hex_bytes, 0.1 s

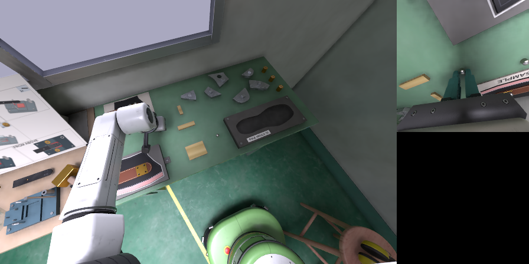R -176 533 245, -4 95 30, -99 0 -12, 16. Base. Head -22 67. Camera 552, 0 92 39, 100 0 0

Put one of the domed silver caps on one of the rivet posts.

800800800800800800FFF800800800800800
